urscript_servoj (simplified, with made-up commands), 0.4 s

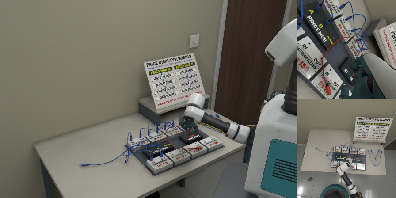R joints 6 39 105 13 -96 20, 388 -489 135, -36 -23 -90, 88 -41 -25, 9, tips 17 30 106, 18 64 107, 6 43 74, -10 40 66, -21 39 60. Torso joints 430. Base. Camera 45 726 899, 40 -81 -42, -89 -45 2
servoj([0.0990, 0.6734, 1.8373, 0.2201, -1.6742, 0.3463])
rq_move(231)
set_thumb([0.017, 0.030, 0.106])
set_index([0.018, 0.064, 0.107])
set_middle([0.006, 0.043, 0.074])
set_ring([-0.010, 0.040, 0.066])
set_little([-0.021, 0.039, 0.060])
set_torso([0.430])
set_base([0.000, 0.000, 0.0000])

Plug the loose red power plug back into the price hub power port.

servoj([-0.0032, 0.6694, 1.8442, 0.0626, -1.6343, 0.6379])
rq_move(230)
set_index([0.017, 0.064, 0.107])
set_middle([0.006, 0.043, 0.073])
set_little([-0.021, 0.040, 0.059])
set_base([0.000, 0.000, 0.0001])
